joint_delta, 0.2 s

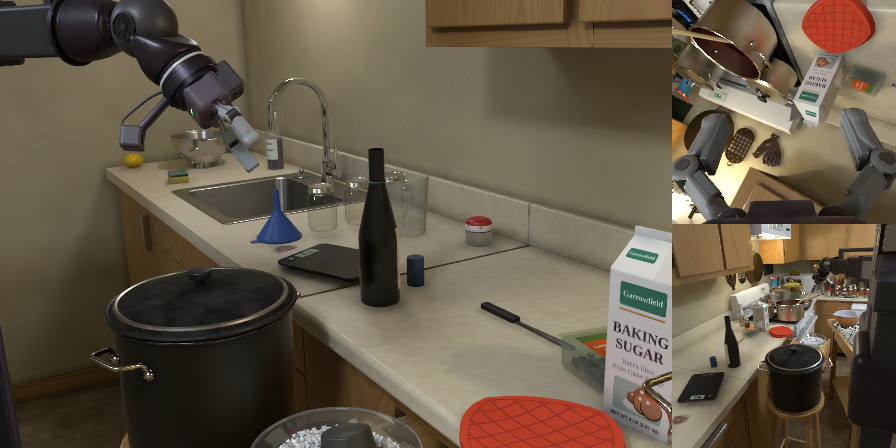R joints -37 67 112 -1 -47 -43, 682 475 1293, 55 40 -73, -84 28 -47, 70. Torso joints 936. Camera 1425 186 1428, -86 44 -26, 47 88 -4

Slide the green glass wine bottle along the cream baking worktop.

R458489488505551347500
